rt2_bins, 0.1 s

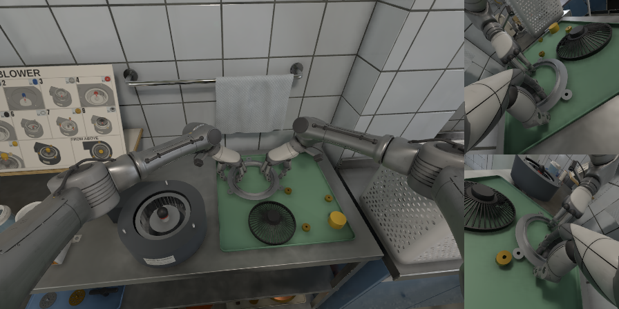R 675 -223 20, 0 0 -100, 4 100 0, 26, tips 15 29 134, 26 71 136, 7 72 135, -11 47 60. L 682 -54 20, 0 0 -100, 4 100 0, 30, tips 15 -28 134, 25 -74 135, 6 -75 135, -11 -43 71. Base. Camera 138 -9 662, 72 -7 -69, -9 -100 0

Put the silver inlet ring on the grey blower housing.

0 128 128 128 128 128 128 227 128 128 128 128 128 128 128 128 128 128 128 128 128 128 128 128 128 128 219 129 125 128 128 128 128 128 128 128 128 128 128 128 128 128
